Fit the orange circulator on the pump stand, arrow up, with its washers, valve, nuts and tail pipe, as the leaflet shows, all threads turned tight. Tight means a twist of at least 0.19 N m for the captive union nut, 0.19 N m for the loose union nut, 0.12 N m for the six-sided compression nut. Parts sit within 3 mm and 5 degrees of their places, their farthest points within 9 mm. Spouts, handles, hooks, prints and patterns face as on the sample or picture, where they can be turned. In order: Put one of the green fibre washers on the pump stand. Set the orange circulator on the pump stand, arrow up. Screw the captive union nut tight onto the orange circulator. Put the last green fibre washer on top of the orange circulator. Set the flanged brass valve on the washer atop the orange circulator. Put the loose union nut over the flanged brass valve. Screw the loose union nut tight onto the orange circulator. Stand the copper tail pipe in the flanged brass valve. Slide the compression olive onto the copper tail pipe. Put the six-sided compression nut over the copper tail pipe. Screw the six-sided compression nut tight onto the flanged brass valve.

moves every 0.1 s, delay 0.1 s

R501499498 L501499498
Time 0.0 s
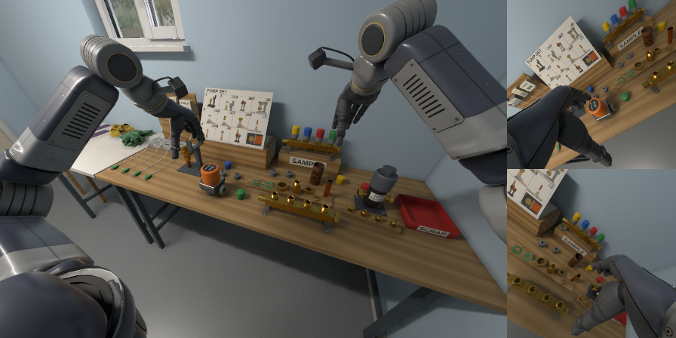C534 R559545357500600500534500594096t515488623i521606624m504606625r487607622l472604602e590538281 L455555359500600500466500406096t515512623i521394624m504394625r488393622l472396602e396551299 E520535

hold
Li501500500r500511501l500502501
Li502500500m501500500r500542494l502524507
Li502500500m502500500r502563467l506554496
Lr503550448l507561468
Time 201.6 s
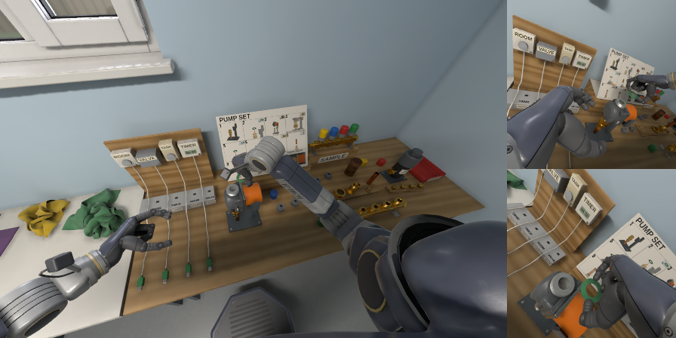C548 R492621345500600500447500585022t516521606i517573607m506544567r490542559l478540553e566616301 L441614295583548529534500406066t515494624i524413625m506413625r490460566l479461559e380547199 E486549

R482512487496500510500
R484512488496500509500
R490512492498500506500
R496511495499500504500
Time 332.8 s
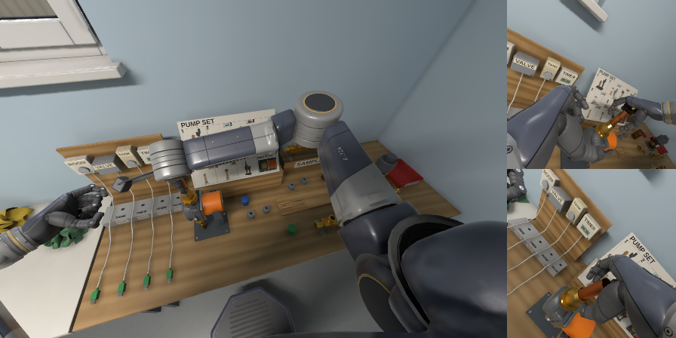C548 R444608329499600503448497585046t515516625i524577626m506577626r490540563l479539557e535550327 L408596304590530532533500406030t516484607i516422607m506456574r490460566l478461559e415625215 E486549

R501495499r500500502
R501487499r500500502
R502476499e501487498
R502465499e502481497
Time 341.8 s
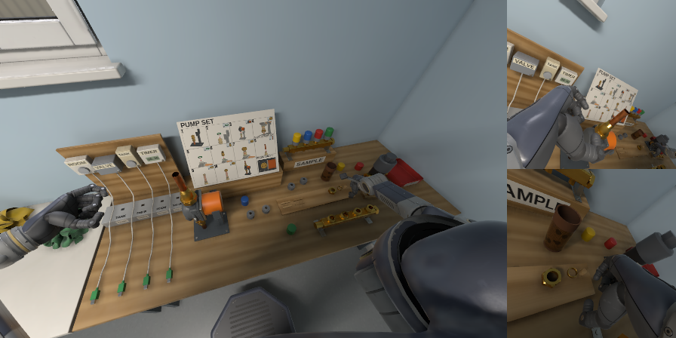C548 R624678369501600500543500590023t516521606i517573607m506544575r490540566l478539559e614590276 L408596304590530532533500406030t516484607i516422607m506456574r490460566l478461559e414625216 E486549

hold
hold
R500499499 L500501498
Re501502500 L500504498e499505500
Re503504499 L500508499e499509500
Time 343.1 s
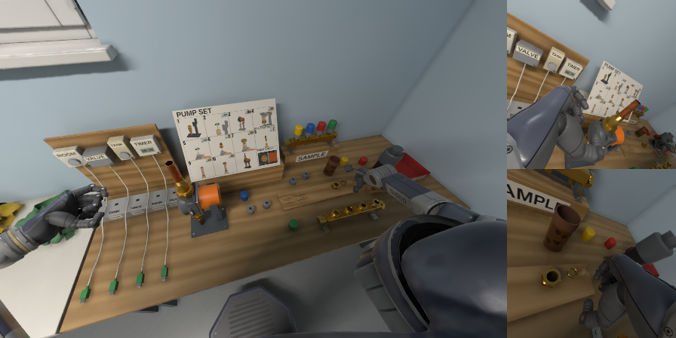C548 R624665369501600500543499590023t516521606i517573607m506544575r490540566l478539559e618582273 L408596304590530532533500406030t516484607i516422607m506456574r490460566l478461559e414625216 E486549

Re504508497 L499519498e499520500
Re504508498 L500519498e500520500
Re503508498 L500518499e500518500
Re502507498 L500516499e499516501
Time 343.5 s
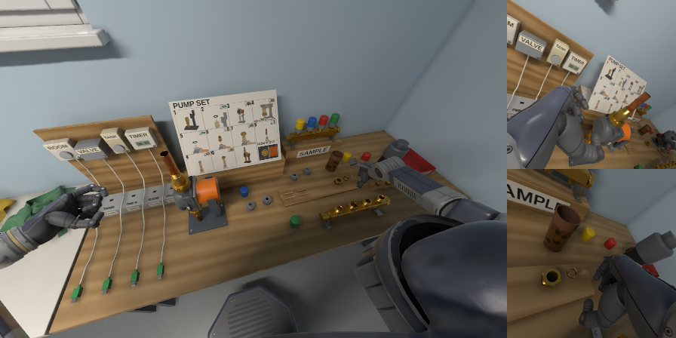C548 R624656369501600500543499590023t516521606i517574607m506544575r490540566l478539559e620577271 L408596304590530532533500406030t516484607i516422607m506456574r490460566l478461559e414625216 E486549

R500500499e502506499 L499513499e499514500
Re501505499 L499511499e499511500
L500508499e500508500
L500505498e500505500
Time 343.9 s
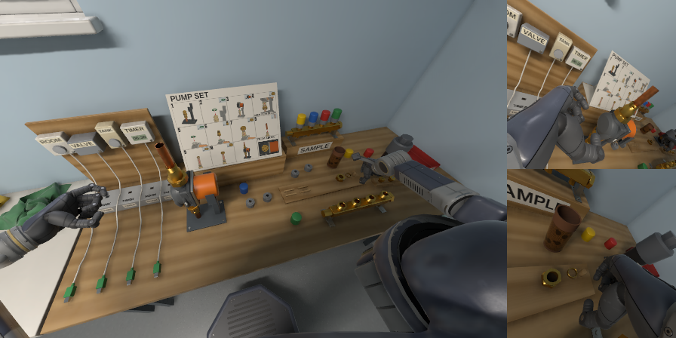C548 R624649369501600500543500590023t516521606i517574607m506544575r490540566l478539559e621574271 L408596304590530532533500406030t516484607i516422607m506456574r490460566l478461559e414625216 E486549

hold
hold
L500501499
hold
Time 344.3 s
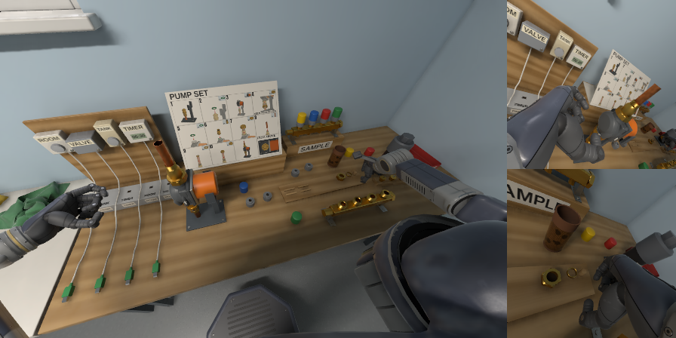C548 R624648369501600500543500590023t516521606i517574607m506544575r490540566l478539559e621573270 L408596304590530532533500406030t516484607i516422607m506456574r490460566l478461559e414625216 E486549

hold
R499501502500494500500t500501500i500499500
R498503506500488500500t500502500i500498500m500500499r500500499
R498503508500486500500t500501500r499500500
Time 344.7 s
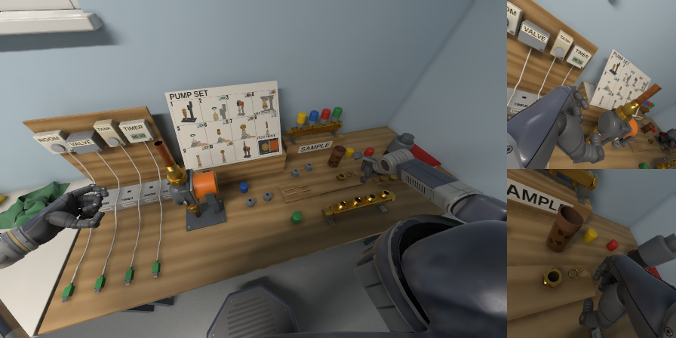C548 R624649370500600500538500593022t516521606i517573607m506544575r490540566l478539559e621573271 L408596304590530532533500406030t516484607i516422607m506456574r490460566l478461559e414625216 E486549

R498503508500485500500t500503500i500498500r500500499
R498503509500484500500t500499500i500500501r500500501
R498503509500483500500t500499500
R498503508500483500500i500501500
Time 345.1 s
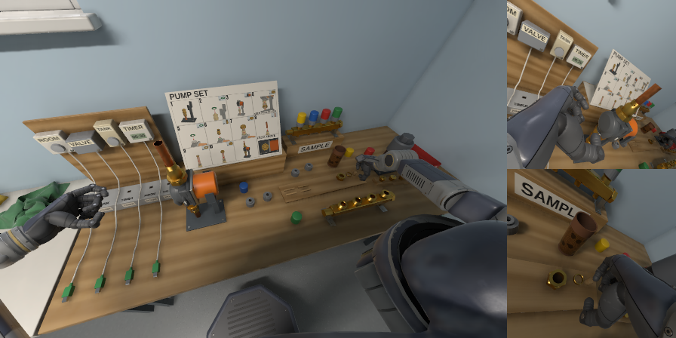C548 R623650375500600500515500599020t516523606i517572608m506544574r490540566l478539559e620575274 L408596304590530532533500406030t516484607i516422607m506456574r490460566l478461559e414625216 E486549

R497504508500483500500
R498503509500484500500
R498503509500484500500
R498503508501483500500
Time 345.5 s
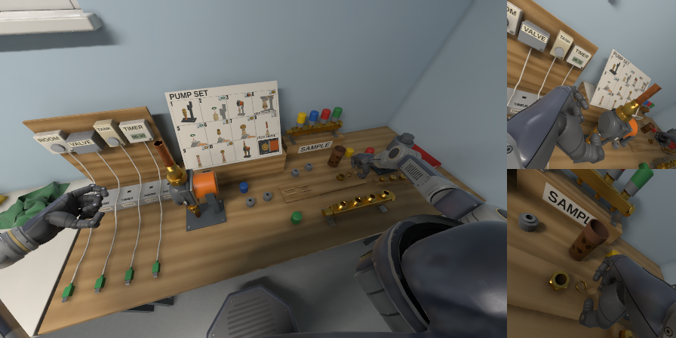C548 R622652380500600499487501599021t516522606i517572607m506544574r490540567l478539559e616583280 L408596304590530532533500406030t516484607i516422607m506456574r490460566l478461559e414625216 E486549

R497504508501484500500
R497503507500486499500r500500499
R498502505500489499500
R499500502500494500500
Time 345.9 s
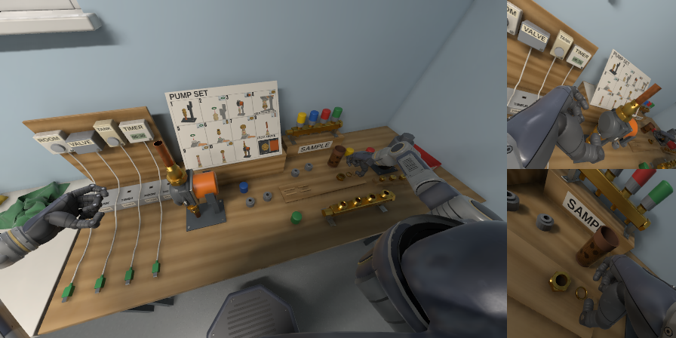C548 R621654383500600500468500595021t516522606i517572607m506544574r490540566l478539559e612585286 L408596304590530532533500406030t516484607i516422607m506456574r490460566l478461559e414625216 E486549

hold
hold
hold
hold
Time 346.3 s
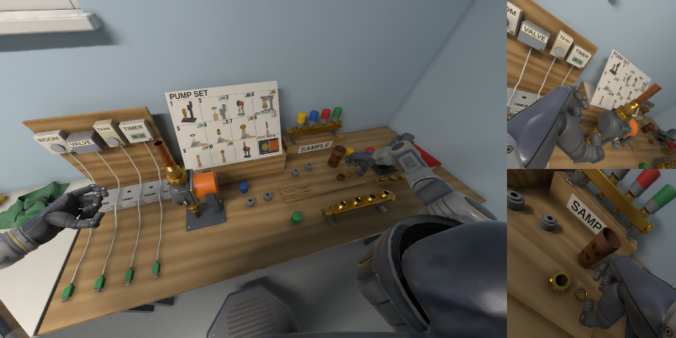C548 R621654383499600499465500594021t516522606i517572607m506544574r490540566l478539559e611586288 L408596304590530532533500406030t516484607i516422607m506456574r490460566l478461559e414625216 E486549

R501512499e496502503
R501524499501500499500
R500524499
R500517499
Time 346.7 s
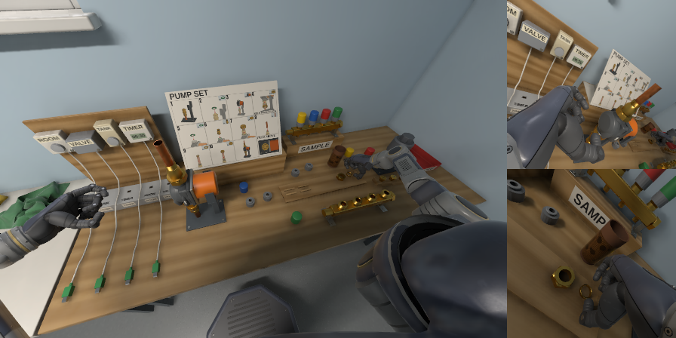C548 R621661383500600500465500594021t516522606i517572607m506544574r490540566l478539559e609587290 L408596304590530532533500406030t516484607i516422607m506456574r490460566l478461559e414625216 E486549

R500508498
hold
hold
hold
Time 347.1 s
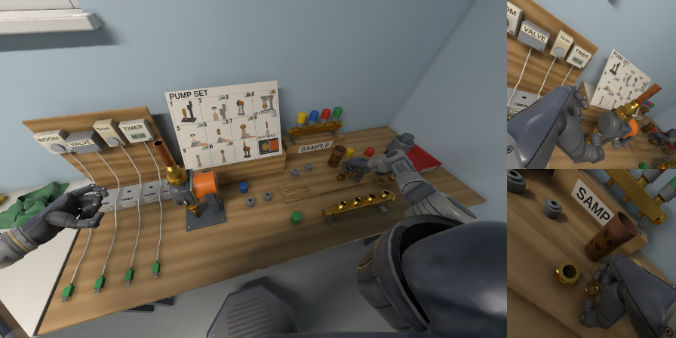C548 R621664383500600500465500594021t516522606i517572607m506544574r490540566l478539559e607590291 L408596304590530532533500406030t516484607i516422607m506456574r490460566l478461559e414625215 E486549

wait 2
R499499500
R498498499
hold
R500499499
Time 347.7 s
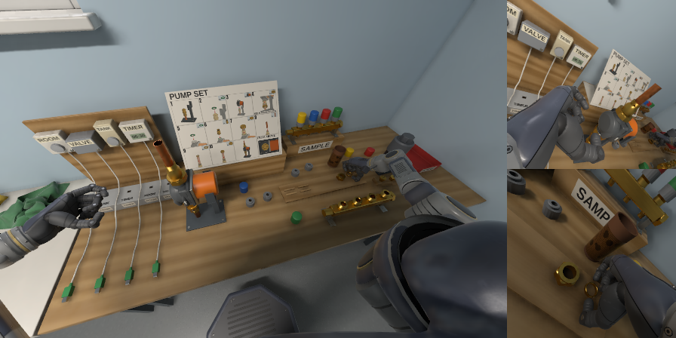C548 R621664383500600500465500594021t516522606i517572607m506544574r490540566l478539559e607590291 L408596304590530532533500406030t516484607i516422607m506456574r490460566l478461559e414625215 E486549

hold
hold
hold
hold
R500500499
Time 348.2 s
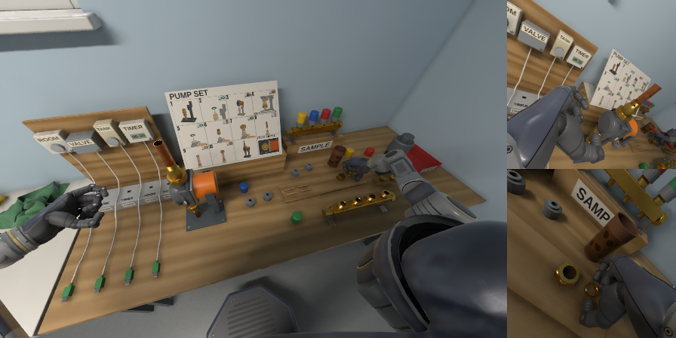C548 R621664383500600500465500594021t516522606i517572607m506544574r490540566l478539559e607590291 L408596304590530532533500406030t516484607i516422607m506456574r490460566l478461559e414625215 E486549

R499501499
hold
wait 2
Rt501505500i501495500
hold
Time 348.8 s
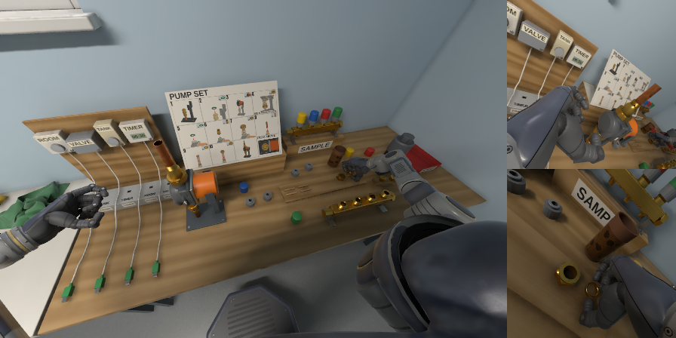C548 R621665383500600500465500594021t516522606i517572607m506544574r490540566l478539559e607590291 L408596304590530532533500406030t516484607i516422607m506456574r490460566l478461559e414625216 E486549

hold
Ri500496500
R500499498t500501500i500496500
Rt500502500i500496500
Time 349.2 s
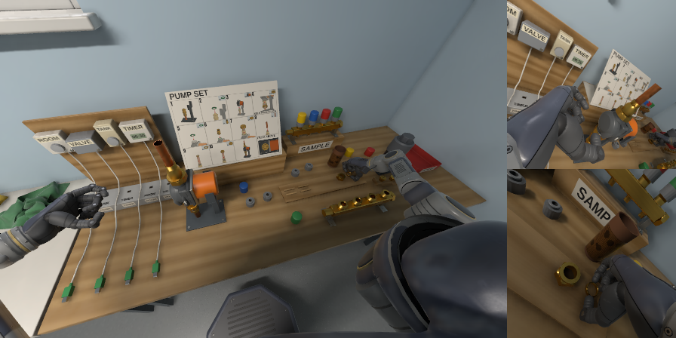C548 R621665383500600500465500594014t517526606i518567607m506544574r490540566l478539559e607590291 L408596304590530532533500406030t516484607i516422607m506456574r490460566l478461559e414625216 E486549

Rt500499500i500499500
R500500499t500502499i500498499m500500498r500500498l501500498
Rm500500497r500500497
Rt500504499i500496499m500500497r500500497l501500497
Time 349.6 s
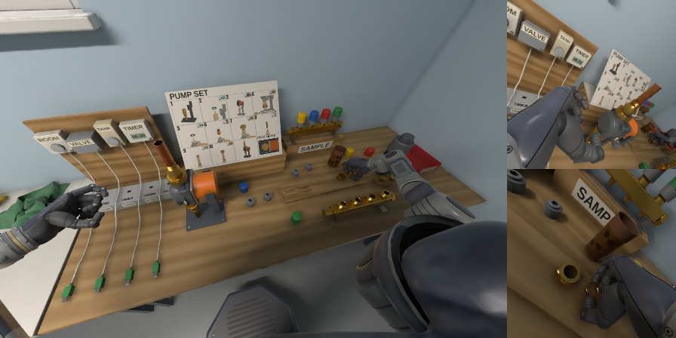C548 R621665383500600500465500594012t517527606i518565607m506544572r490540564l479539558e607590291 L408596304590530532533500406030t516484607i516422607m506456574r490460566l478461559e414625216 E486549

Rm500500497r500500497
Rm500500497r500500497l500500498
Ri501496499m500500497r500500497l500500498
Rm500500497r500500497l500501498
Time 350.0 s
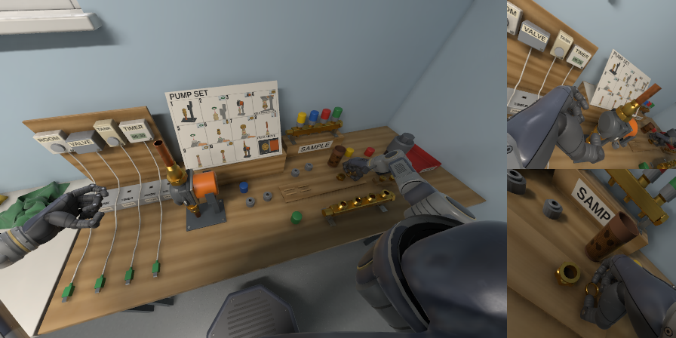C548 R621665383500600500465500594012t517528606i517565607m506544569r490540561l479539555e607590291 L408596304590530532533500406030t516484607i516422607m506456574r490460566l478461559e414625216 E486549

hold
Rm500501497r500501498l500501498
hold
hold
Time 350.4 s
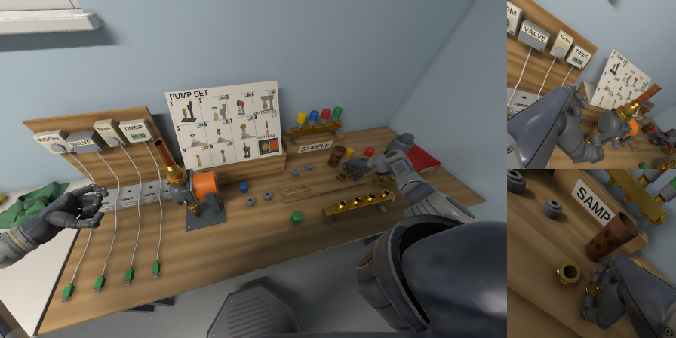C548 R621665383500600500465500594012t517528606i518565608m506544565r490541558l479541553e607590291 L408596304590530532533500406030t516484607i516422607m506456574r490460566l478461559e414625216 E486549

R499497499r499502499
R499494499
R500492499
R500490499
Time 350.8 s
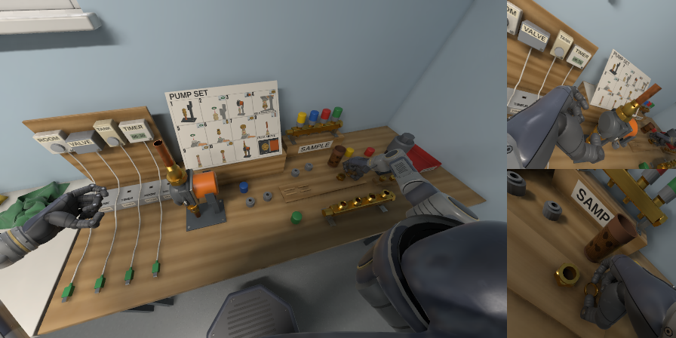C548 R621663383500600500465500594012t517528607i518565608m506545564r490542557l478541552e608590290 L408596304590530532533500406030t516484607i516422607m506456574r490460566l478461559e414625215 E486549

R500489499
R500489499
R500492499
hold
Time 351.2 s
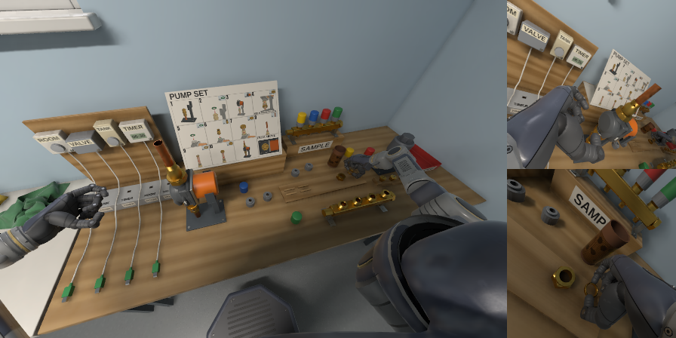C548 R621659383500600500465500594012t517528607i518565608m506545564r490542557l478541552e609588289 L408596304590530532533500406030t516484607i516422607m506456574r490460566l478461559e414625216 E486549

R499499499
hold
L499499499
R499495499e500495500 L499495499e499496501
R499488499e500488500 L499489498e500489500
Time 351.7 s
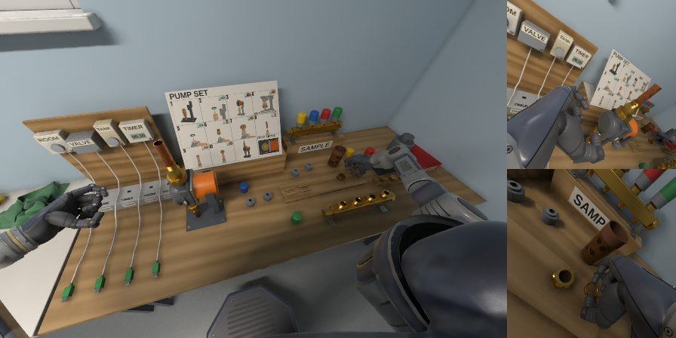C548 R621659383500600500465500594012t517528607i518565608m506545564r490542557l478541552e609588289 L408596304590530532533500406030t516484607i516422607m506456574r490460566l478461559e414625215 E486549

R500481499e500482501 L500483498e500482500
R500476498e500479500 L500477498e498479500
R500474498e501478499 L500474499e496478501
R500476499e501479500 L499477499e498479501
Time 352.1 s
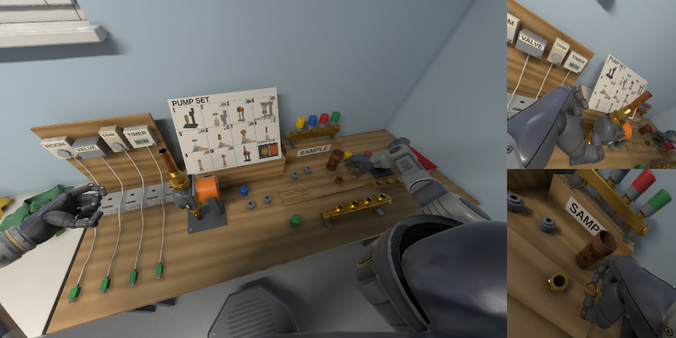C548 R621658383500600500465500594012t517528607i518565608m506545564r490542557l478541552e610588289 L408595304590530532533500406030t516484607i516422607m506456574r490460566l478461559e414626215 E486549

R499479499e500480501 L499480499e500480500
R499481499e499480501 L499481499e500480500
R500480499e499480501 L500480498e500480500
R500480499e499481501 L500480498e500480500
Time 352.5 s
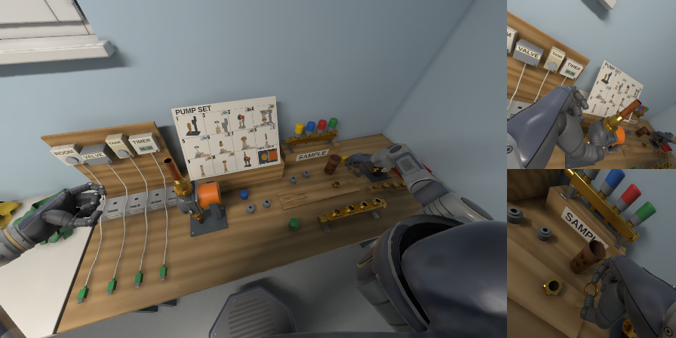C548 R621657383500600500465500594012t517528607i518565608m506545564r490542557l478541552e610587288 L408594304590530532533500406030t516484607i516422607m506456574r490460566l478461559e413624216 E486549

R499480499e499481501 L500481498e500480500
R499479498e500480500 L499480499e500480501
R500479498e500480500 L499480499e500480501
R500483499e498482502 L500485499e502481500
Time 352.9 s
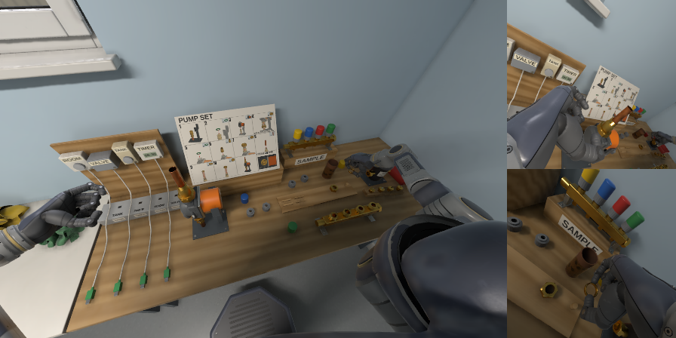C548 R621657383500600500465500594012t517528607i518565608m506545564r490542557l478541552e610588288 L408594304590530532533500406030t516484607i516422607m506456574r490460566l478461559e413626216 E486549

R499491499e497488503 L500492498e504487500
hold
hold
L499499499
